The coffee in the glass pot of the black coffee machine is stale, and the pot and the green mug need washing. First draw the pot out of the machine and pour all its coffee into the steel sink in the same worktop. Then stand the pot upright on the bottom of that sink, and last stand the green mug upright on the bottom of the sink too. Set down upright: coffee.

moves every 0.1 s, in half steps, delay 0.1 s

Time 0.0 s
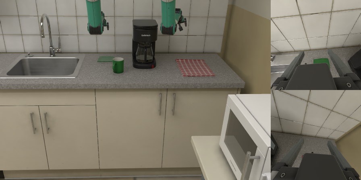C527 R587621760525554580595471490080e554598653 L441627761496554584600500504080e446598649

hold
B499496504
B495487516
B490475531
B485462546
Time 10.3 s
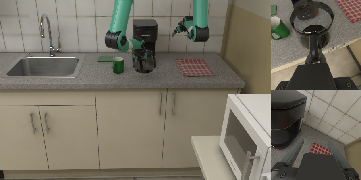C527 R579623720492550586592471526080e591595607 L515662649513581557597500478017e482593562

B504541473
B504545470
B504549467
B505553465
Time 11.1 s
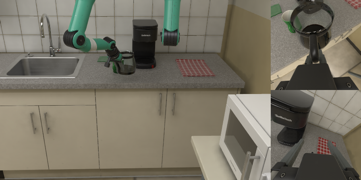C527 R558623698509550586595471507080e549595586 L481662641524581553591500459017e433593563

B506567455
B507569454
B508571452
B508573451
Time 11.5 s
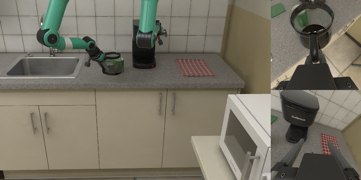C527 R541623686521550584595471494080e518595576 L457662640531581550585500447017e400593569

B508574450
B508575450
B508576450
B508576449
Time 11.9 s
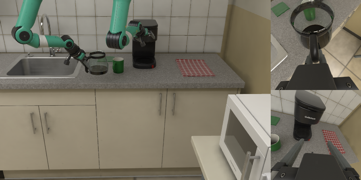C527 R521623676533550580593471480080e482595571 L431662643538581544576500435017e364593581

B508576449
B508575449
B507574450
B507574451
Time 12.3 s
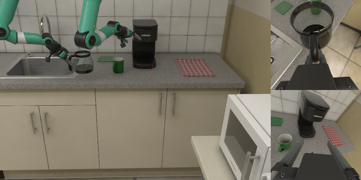C527 R499623668545550574589471466080e444595570 L405662650545581538565500424017e330593599

B508573452
B508571452
B507569453
B506567455
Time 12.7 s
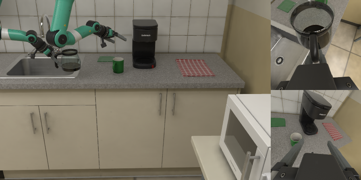C527 R478623665555550567583471453080e409595576 L382662660550581531553500415017e300593620

B506565457
B506562458
B506559460
B506556463
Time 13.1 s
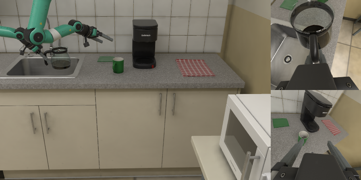C527 R458623663563550559577471443080e378595584 L363662671553581525542500409017e276593643

B505552465
B504549467
B504545470
B503541473
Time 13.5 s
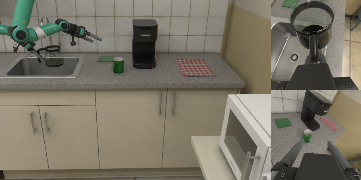C527 R443623665569550552570471435080e354595594 L348662682556581519533500405017e258593664

B503536476
B503532478
B502528481
B501524484
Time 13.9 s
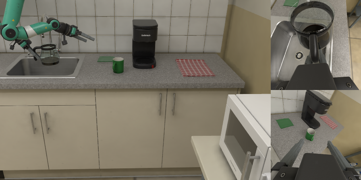C527 R433623666573550547566471431080e338595603 L339662690557581515526500403017e248593679

B501519488
B501514491
B501508494
B500504497
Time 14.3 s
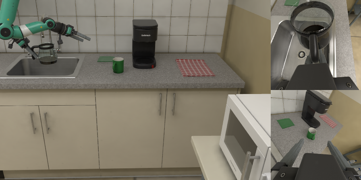C527 R427623668574550545563471428080e330595608 L335662695557581513523500403017e242593688

hold
hold
hold
L500498500
